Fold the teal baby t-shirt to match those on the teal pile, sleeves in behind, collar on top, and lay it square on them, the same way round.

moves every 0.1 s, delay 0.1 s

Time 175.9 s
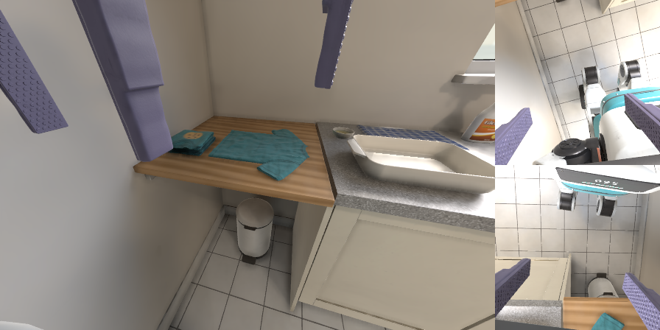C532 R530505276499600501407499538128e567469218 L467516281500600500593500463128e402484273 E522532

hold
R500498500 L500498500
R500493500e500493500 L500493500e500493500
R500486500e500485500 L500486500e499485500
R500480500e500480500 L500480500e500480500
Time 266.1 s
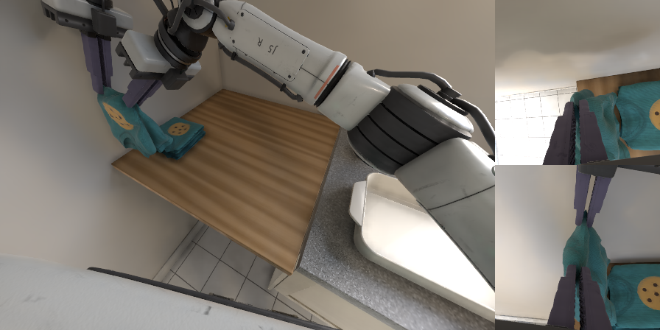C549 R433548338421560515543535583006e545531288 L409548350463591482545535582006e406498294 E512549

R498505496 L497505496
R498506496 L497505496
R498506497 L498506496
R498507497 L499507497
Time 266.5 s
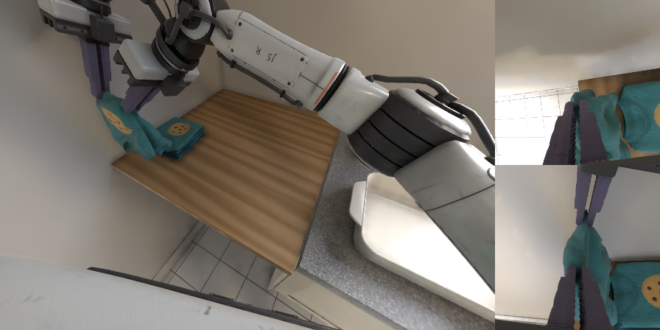C549 R432551336421560515543535583006e546533288 L408551348463591482545535582006e402499292 E512549

R499509497 L499509498501499500500
R500511498501500499500 L499511499
R500511499502500499500 L499511499501500499500
R499510499502500499500 L499511499
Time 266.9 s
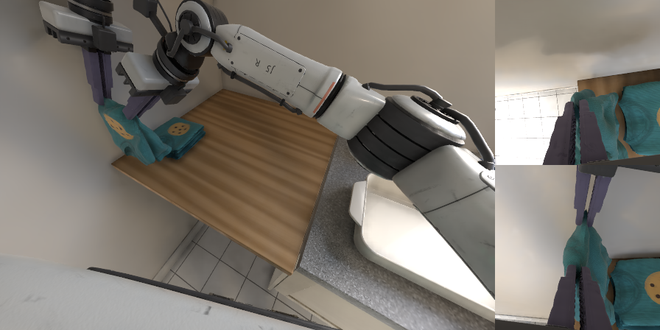C549 R431555335422560516543534584006e547535288 L407555347463591482545534583006e400501291 E512549

R500507501 L500507500
R501504503502501499500 L501503503501500500500
R504501506 L504501507
R506500509502500500500 L506501509
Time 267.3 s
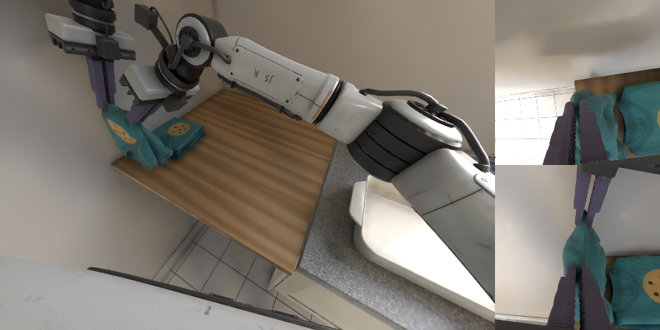C549 R431558336423561518544531584006e547535288 L408558348464592484545533583006e400501292 E512549

R507500513502500500500 L507501513501500501500
R508500515502501500500 L508501515e516498509
R509500515503501500500 L508500516501500500500e517498509
R509501515503501500500 L508500515
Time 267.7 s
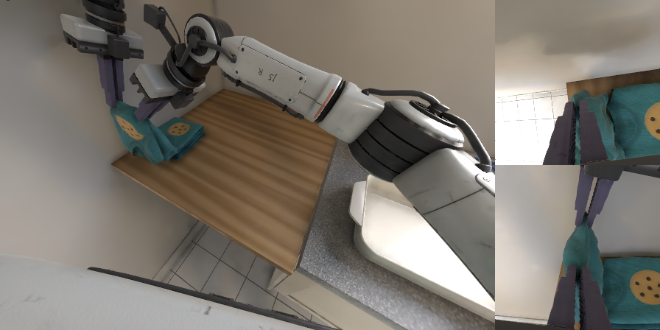C549 R434558341423560520545529585006e548536288 L410558353463592484545532583006e405501295 E512549

R508502515503501500500 L508502515502501500500
R507502514503501500500 L508502515503501500500
R507502513504501500500 L508502514
R508502513504501499500 L508503514502500500500
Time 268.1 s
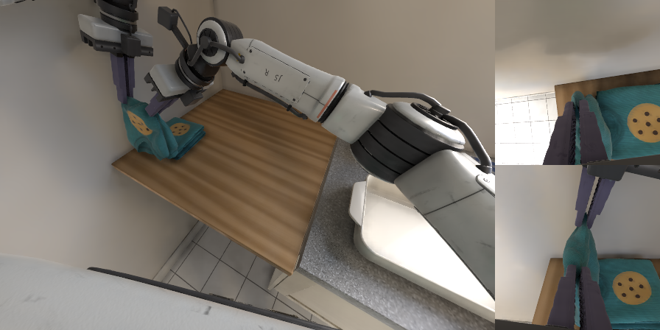C549 R438559347423559524546525585006e549536288 L414559360463592487546530584006e411502299 E512549

R508503513504501499500 L508504515503500499500
R507504513504501499500 L507503515503500499500
R507504513504501500500 L507504514503500500500
R507504514504501500500 L508505514503500500500
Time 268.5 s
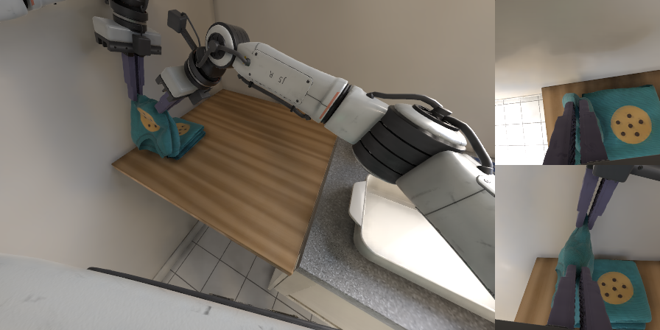C549 R441560353424558529548519586006e550537288 L417560366464593490546527585006e417505303 E512549

R508506513504501499500 L507506514503500500500
R507506512504501499500 L507507514
R507507512504501499500 L507508513502500499500
R506509512504501499500 L507508512503500499500
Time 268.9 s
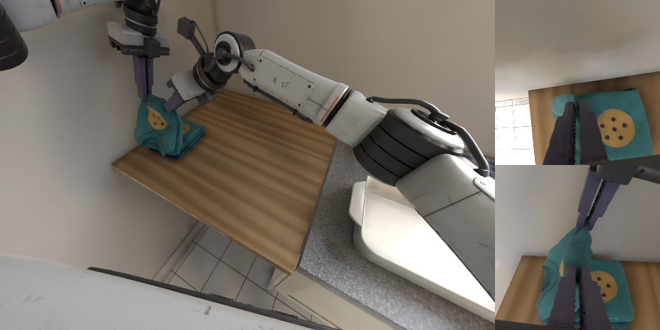C549 R444563359425557534549514586006e551539288 L421563373464593493546524585006e423508306 E512549

R503506507502501499500 L503506508
hold
L500500500
hold
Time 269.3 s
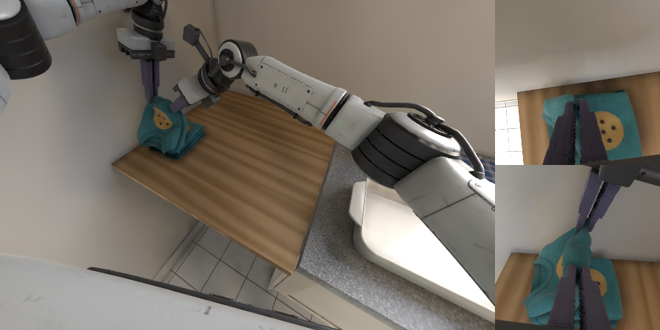C549 R446565362426557536550510586006e551540288 L422566376465594495546522586006e426510307 E512549

hold
hold
R503504505502500500500 L502505505501500500500
R505509510504501499500 L505510510502500499500
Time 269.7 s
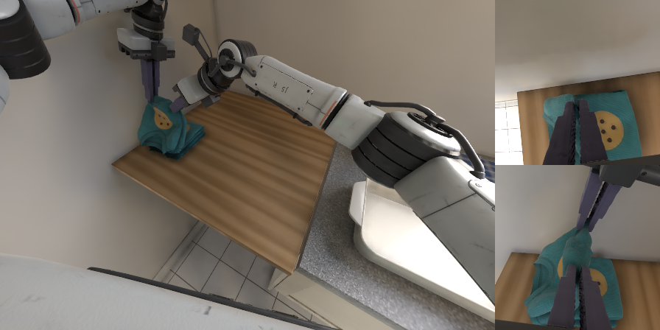C549 R446565362426557537550510586006e551540288 L423566376465594496546521586006e426510307 E512549

R506512511504501499500 L506512512502500499500
R505511510504501499500 L505512511503500500500
R505511508503501499500 L505512509503500500500
R504512507503501499500 L505512508502500499500
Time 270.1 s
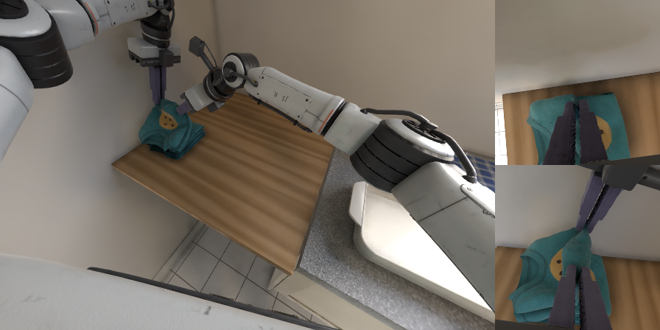C549 R448570367427555541551504586006e551542288 L425571381466594499547518587006e430513309 E512549

R504512507503501499500 L504513508502500499500
R503512507503501499500 L503513508502500499500
R503512506503500498500 L503512506502500499500
R502511505503500499500 L503511506
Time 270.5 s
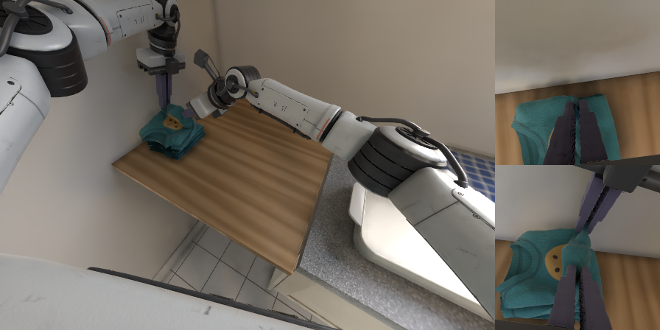C549 R450576370429555544553500585006e552545288 L427577384467595501547515587006e432517310 E512549

R502510504502501499500 L502511505502500499500
R503510504502501499500 L503511504
R502508503 L502508503
R502507502 L502507503
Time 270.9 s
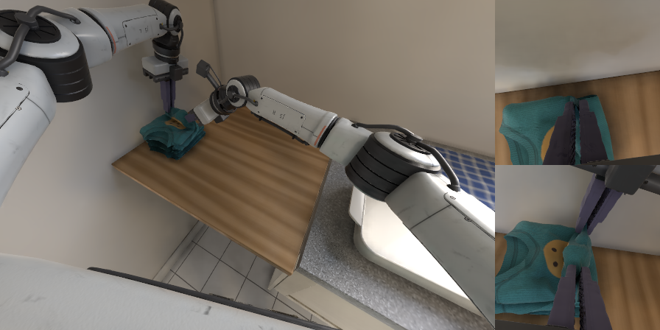C549 R451580372430554547553496585006e551548288 L428582386469595503547513587006e432520311 E512549

R501507502 L501507503
R500506502 L500507503
R500505501 L501506502
R501505501 L501505502
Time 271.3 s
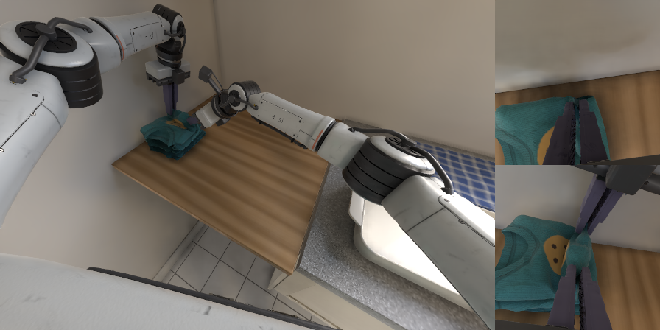C549 R451583372430554547553496585006e551549287 L428585387469595503547513587006e434522312 E512549

R501504502 L500504501
R501504501 L500504501
R500503501 L500503501
R500502501 L501502501
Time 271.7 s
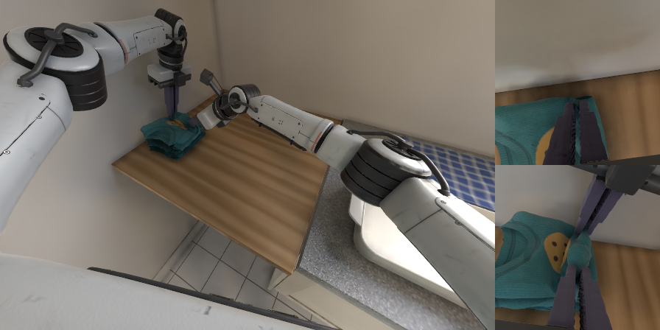C549 R451585373430554547553496585006e550550287 L429587388469595503547513587006e435523312 E512549

R500501500 L500501501
hold
hold
hold
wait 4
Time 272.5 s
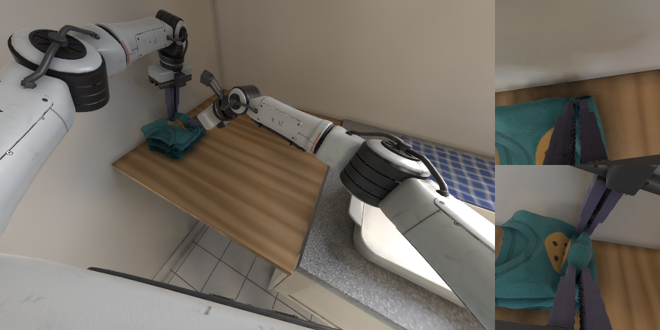C549 R451585373430554547553496585006e550550287 L429587388469595503547513587006e435524312 E512549

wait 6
R500500500500500500524 L500501500500500500523
hold
hold
hold
hold
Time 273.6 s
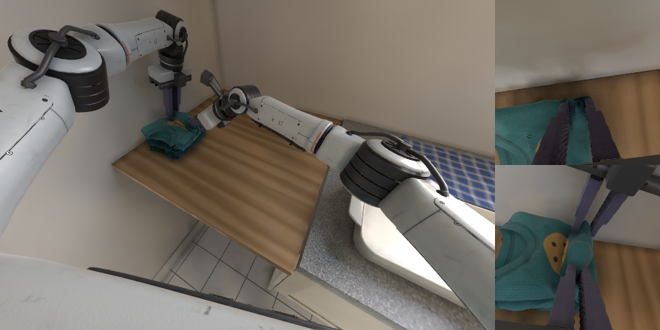C549 R451585373430554547553496585015e550550287 L429587388469595503547513587029e435524312 E512549

hold
hold
L500500501
R499500501 L499500501
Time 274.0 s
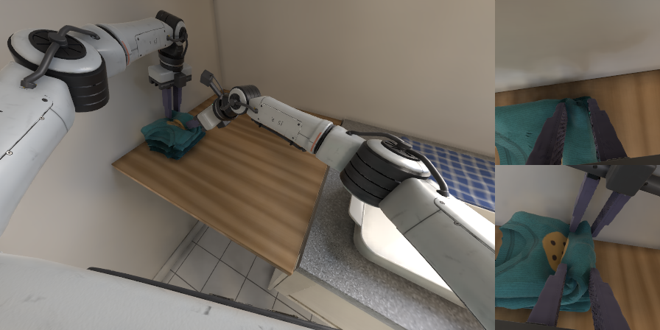C549 R451585373430554547553496585030e550550287 L429587388469595503547513587029e435524312 E512549

hold
R499500501 L499500501
R500500501501500499500
R500499502 L501500502501500500500
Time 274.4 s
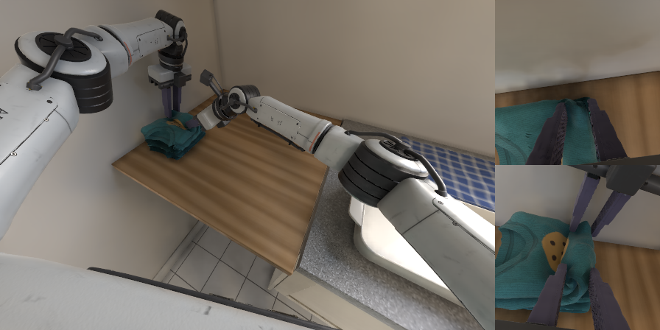C549 R451585374430554547553495585030e549550287 L428587388469595503547513587029e437525312 E512549

R501499503502501499500 L501500503501500499500
R501499503503501498500 L501499503501500499500
R502499503503501498500 L502499504502500499500
R502498504503501498500 L502497505
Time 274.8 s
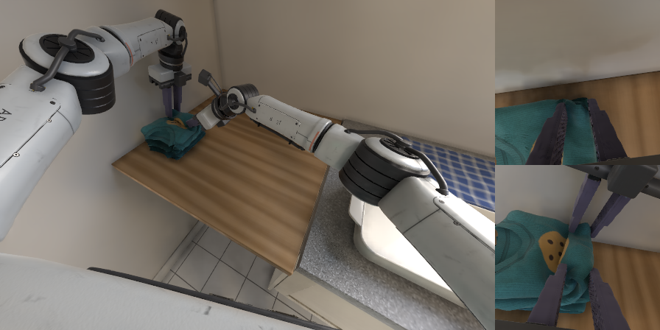C549 R452584375432554549554491584030e549549287 L429587389470595505548511587029e437525312 E512549

R503498506503501498500 L503497506503500499500
R504497507503501498500 L505497507503500498500
R504495507503501497500 L503495508503500498500
R504494507503501497500 L505495507503500498500
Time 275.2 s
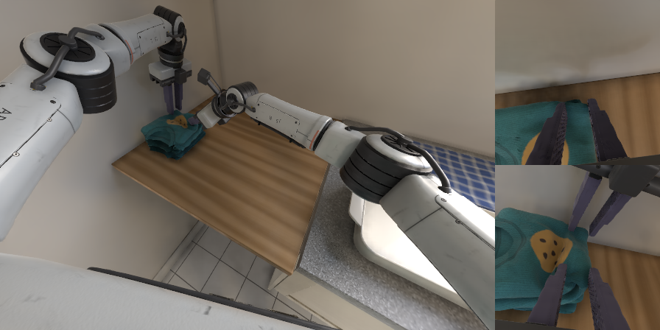C549 R453583377434554553555486582030e549548287 L430585392472596508547506588029e438525312 E512549

R503494505503501498500 L503493505504500499500
R501492502502501498500 L501491503503500499500
R501490501 L501490501502500498500
R502488500501500499500 L503489500503500498500
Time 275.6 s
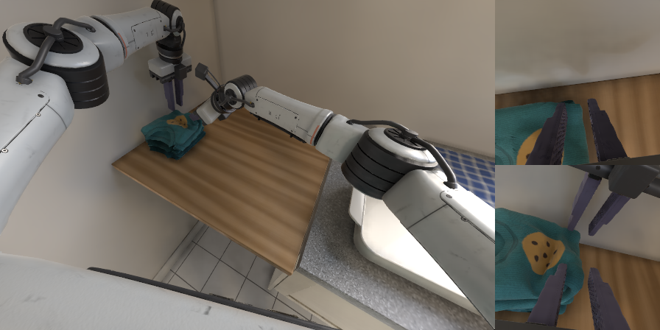C549 R454580379437554556555481581030e549545288 L431582394474596513548501588029e436522312 E512549

R503487500501500499500 L502487499503500499500
R503486499500500498500 L502485499502500499500
R503485499 L503485499502500498500
R503485499500500499500 L503485499
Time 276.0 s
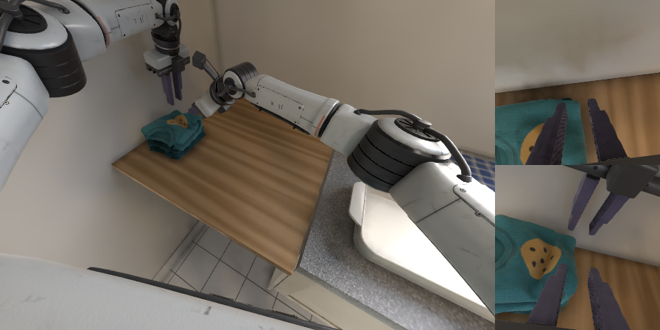C549 R455574379438555556555479581030e550542288 L433576394476596517548497588029e431517310 E512549

R503485499 L503485499502500499500
R503486499501501499500 L504486499
R503487499 L502487499501500499500
R502488499500500499500 L502488499501500499500
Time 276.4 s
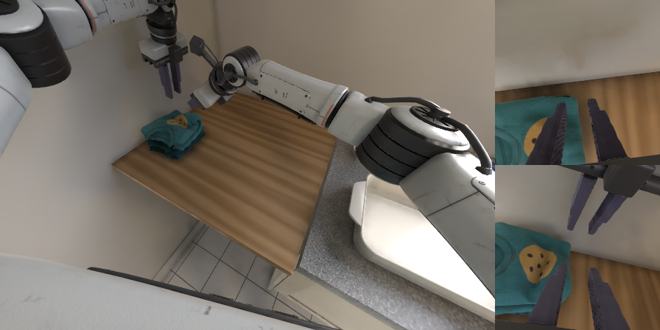C549 R456567378440556557555478580030e551538289 L434569393477595519548494588029e429513309 E512549

R501490499 L502490499
R500493499 L502493499501500500500
R501496500 L501496499
hold
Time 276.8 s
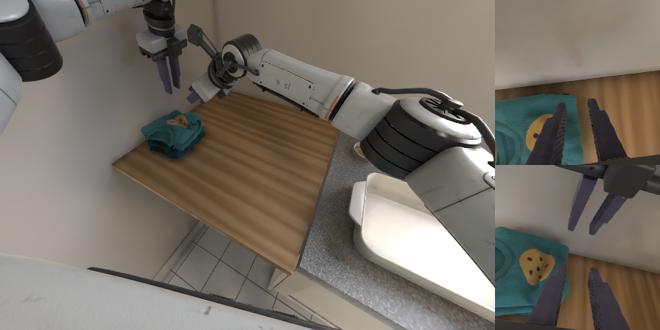C549 R457564378440556557555478580030e552535289 L435565393478595521548492588029e428511308 E512549

hold
hold
R498502499501500500495 L499503499499500499495
R496505498501500501500 L498505497
R494507497501500502500 L496507495498500499500
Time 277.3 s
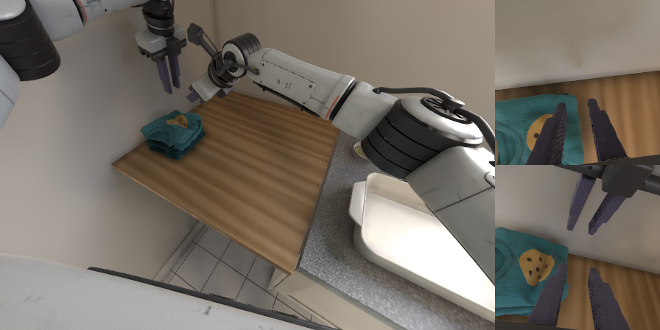C549 R457564378440555557555477580030e552535289 L434566392479596520547492588029e427511308 E512549

R494508496502499503500 L496508494
R493509495502499504495 L495511493497500499496
R492510496502500504500 L495512493496501499500
R492512496502499504500 L495513493496501498500e495502499
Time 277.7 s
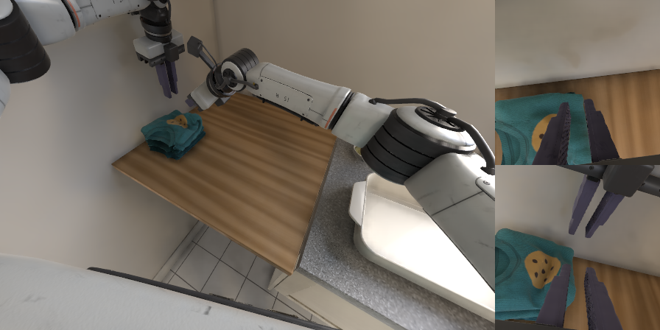C549 R454568376437551558556478580020e554540289 L432570390480597516548495588020e423512307 E512549

R493513496502499504500 L496514494496500498500
R495514498502500504500 L497514496497500499500
R497514500502500503500 L499516498498500499500
R498516500501500502497 L499516499
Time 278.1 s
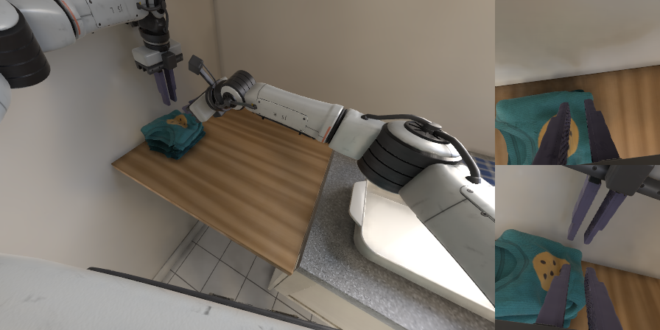C549 R451573375433545559556478580020e555545288 L431576388482598512548498588020e422514308 E512549

R499516500 L499515500499500500500
R500515501 L499514501
R500515501 L500514501
R500515501 L500513500
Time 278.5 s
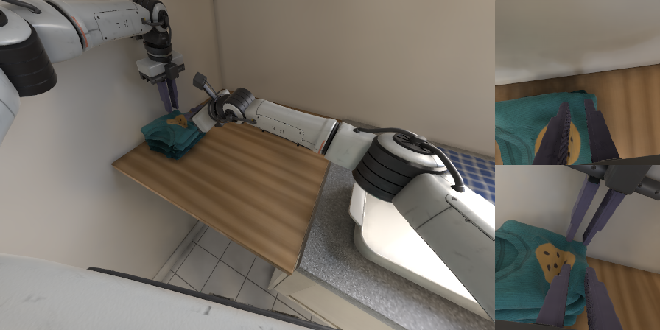C549 R451580375433544560557479580017e554549288 L430583388482598510548499588020e422517308 E512549

R500513501 L499512500
R500512501 L499511501
R501510502 L500509501
R501508502 L501507501
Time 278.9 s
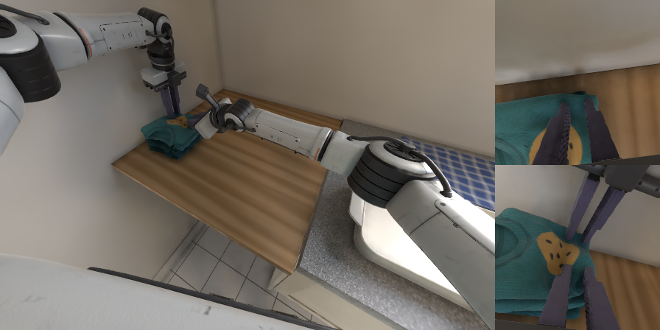C549 R451586375433544560557479580017e553551287 L430588388482598510548499588020e421519309 E512549

R501506501 L501506501
hold
R500502500
R500501500
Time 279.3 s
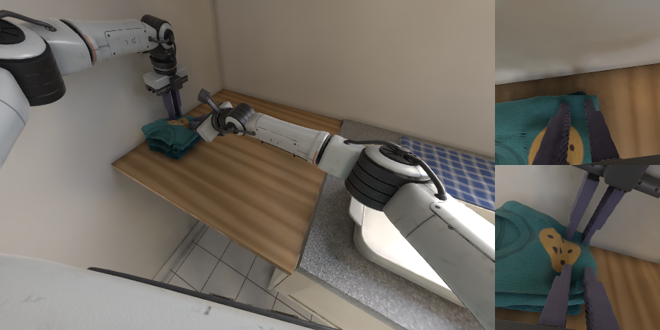C549 R451588376433544560557479580017e553553287 L431590388482598510548499588020e421520309 E512549

hold
hold
R500501500 L500501500
R500502500 L500502500
R500503500 L500503500
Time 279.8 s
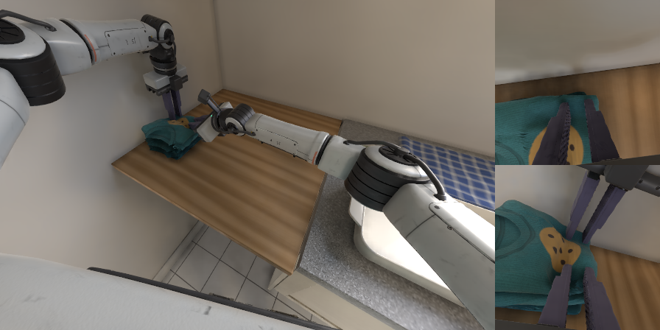C549 R451588376433544560557479580017e553553287 L431590388482598511548499588020e421520309 E512549

R500503500 L500504500
R500503500 L499504500
R500503500 L499503500
hold
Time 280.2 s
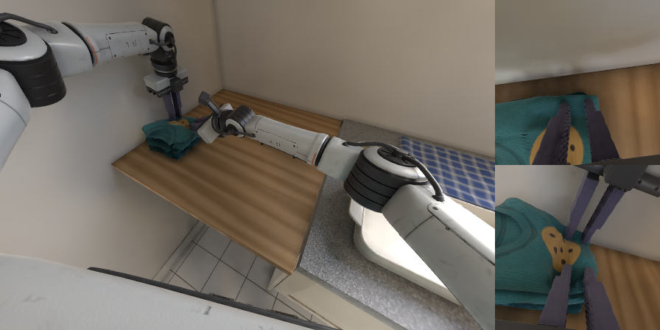C549 R451590376433544560557479580017e553554287 L430592388482598511548499588020e421520309 E512549

hold
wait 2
R500497500 L500497500
R500494500 L500494500
R500490500 L500490500
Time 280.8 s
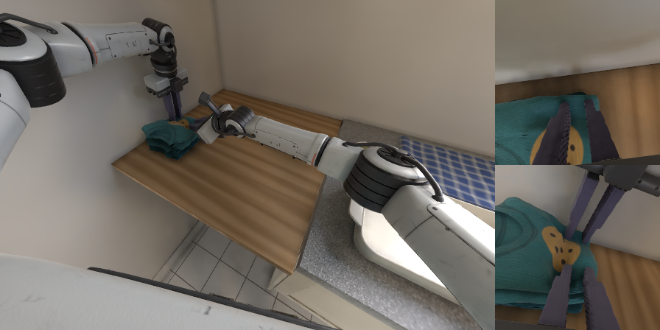C549 R451589376433544560557479580017e553553287 L430591388482598510548499588020e421520309 E512549

R499488500 L500488499
R499486500 L500486499
R499485499 L499485499
R499485498 L499485499
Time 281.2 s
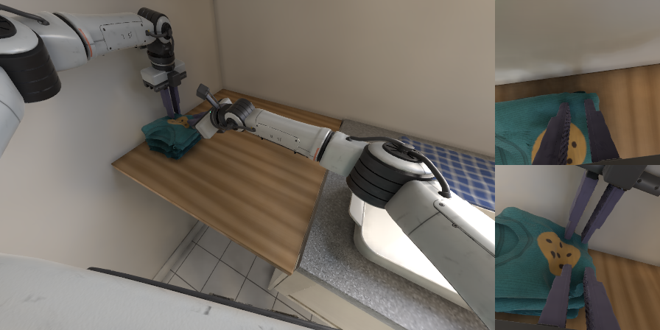C549 R451583376433544560557479580017e554550287 L430585388482598511548499588020e421517308 E512549

R498486498 L499486498
R498488498 L499488497
R497489497500499500500 L498491497
R495492496499498501500 L498493495
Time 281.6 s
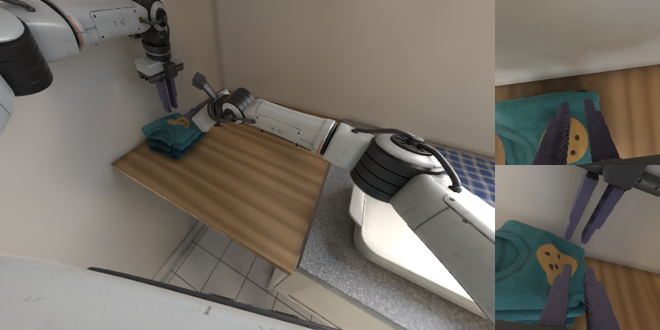C549 R450578375433544559557479580017e554547288 L430580387482598511548499588020e420515307 E512549

R492494495498498503500 L497495493
R489495493498498504500 L494496490
R486496491498497504500 L493497488
R485497490497497503500 L493498486
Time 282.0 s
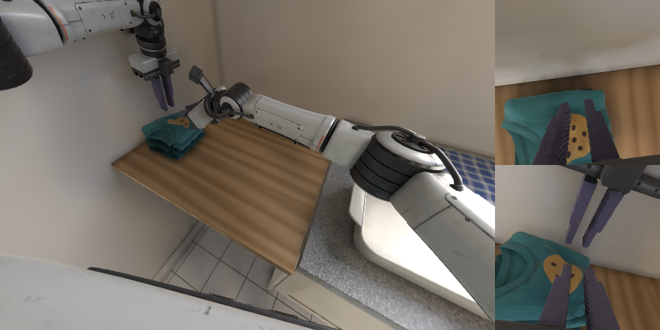C549 R446575372429543556555483582017e552548288 L428577383482598511548499588020e414512304 E512549

R485498490497498503500 L493498486
R486498491498498503500 L493498487
R487498492499498502500 L493499488e487494491
R490499494499499502500 L495500490
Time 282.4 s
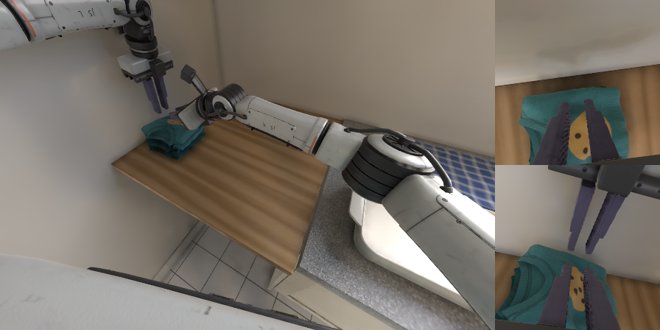C549 R440574368425542552553489584017e550548287 L425577378482598511548499588020e408510301 E512549

R492500495499499501500 L497500492
R496500497 L498500495
hold
hold
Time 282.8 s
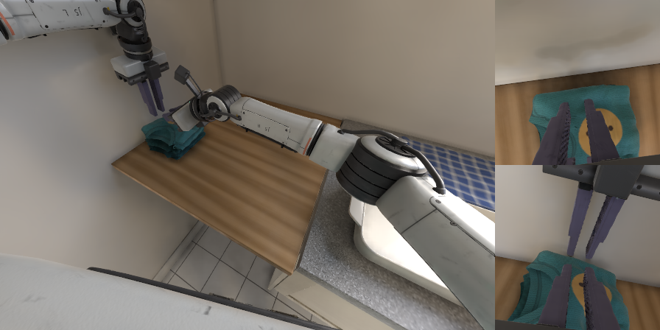C549 R437574366424541550551490585017e548548287 L423577374482598511548499588020e404509299 E512549

hold
hold
R499501500500500501500 L499501499500500500513
R499502500 L497502497
R499503500 L496503495
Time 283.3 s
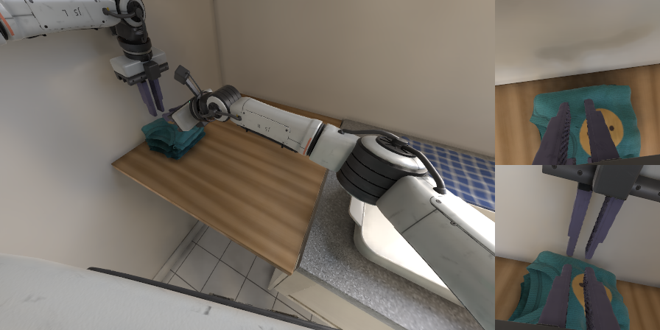C549 R437574366424541550551491585017e548549287 L423577374482598511548499588020e404509299 E512549

R498504499501500501500 L496504494
R498506499 L495505494
R498507499 L495506493
R498507500501500501500 L496506494e490507496
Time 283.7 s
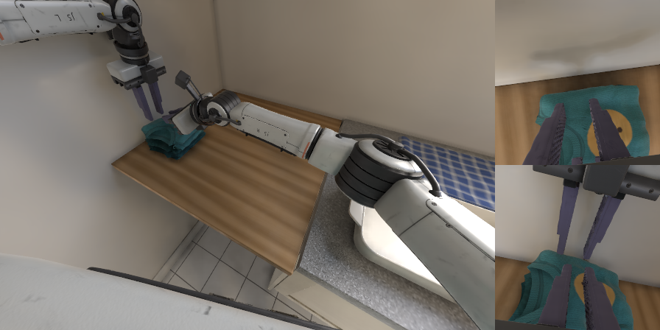C549 R436576366423539551552490585017e548551287 L421579371482598511548499588033e399510296 E512549

R498508500 L496507496e492508498
R499509500500500501500 L498510497e495507499
R499509500 L499510498
R499509501 L500510499
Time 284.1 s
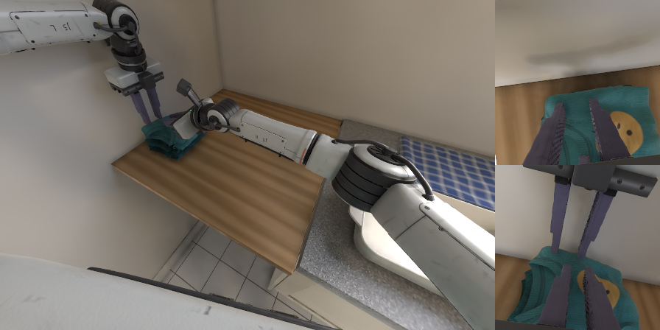C549 R435579366423538551552491585017e547553286 L420582369482598511548499588033e397512296 E512549

R499509501 L500510499
R499510500 L499511499
R499509500 L499511500
R499508500 L500510500
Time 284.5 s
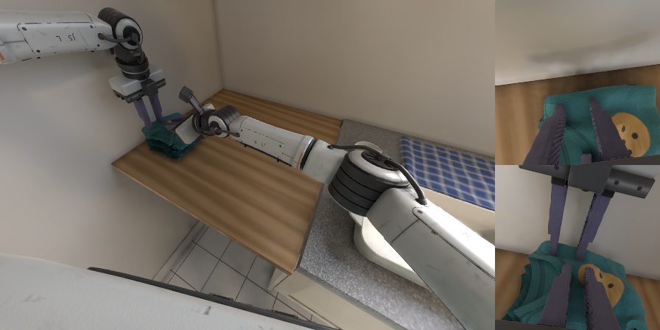C549 R435584366423538551552491585017e546555285 L419587369482598511548499588033e396514296 E512549

R500508500 L500509500
R500507501 L500507500
R500505501 L500506500
hold
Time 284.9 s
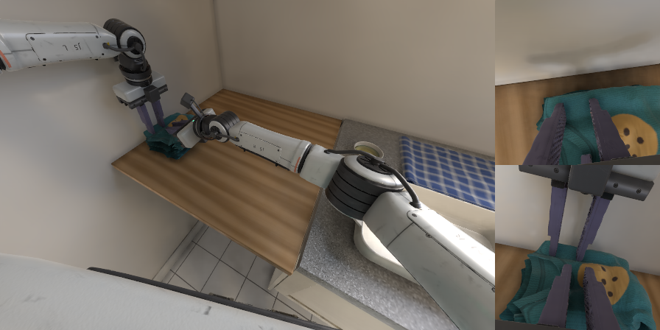C549 R434587366423538551552491585017e545557285 L419590369482598511548499588033e396516296 E512549

R500501500
hold
hold
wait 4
R500498500500500500540 L500498500500500500540
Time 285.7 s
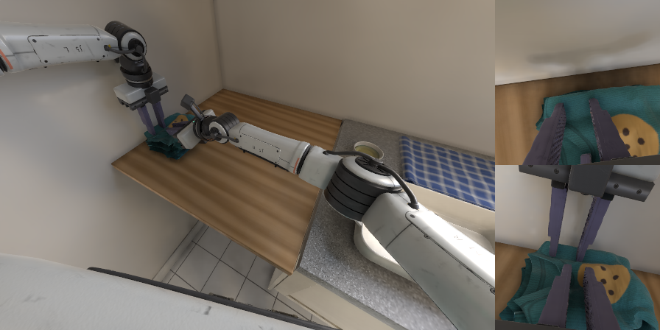C549 R434587366423538551552491585017e545557285 L419591369482598511548499588033e396516296 E512549

R500495500500500500540 L500496500500500500540
R501492500500500500540 L500493500500500500540
R501491500500500500540 L500491500500500500540
R501489500500500499540 L500489500500500500540
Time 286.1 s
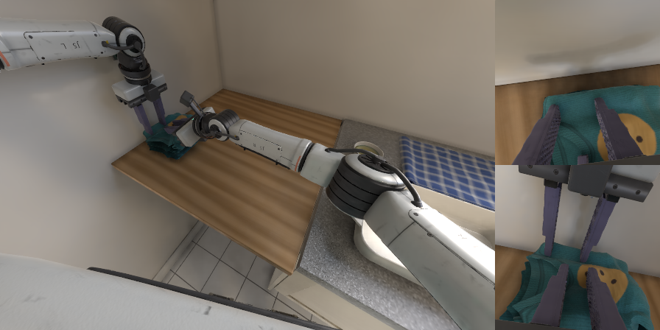C549 R435585366423538551552491585036e545556285 L419588369482598511548499588059e396515296 E512549

R500487499500500499540 L500487500500500500540
R501485499500500500540 L500485500500500500540
R502485499499500499540 L501484500
R503484499498500498522e503484503 L502482501
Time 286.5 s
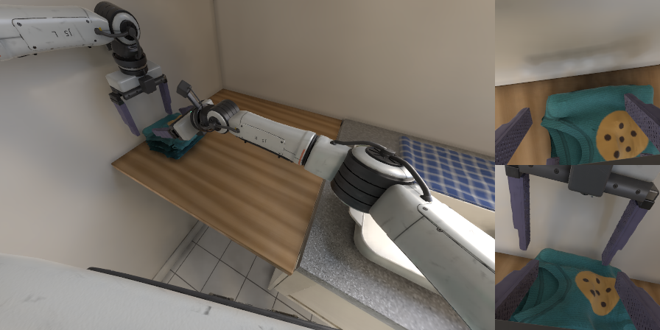C549 R435579366423539551552490585116e547553286 L419582369482598511548499588128e396513295 E512549

R503483498498500496500 L502481500
R506484496496500494500 L504481500499500499500
R509484495495500493500 L506481500499500498500
R513484494495500492500 L508480500499500498500
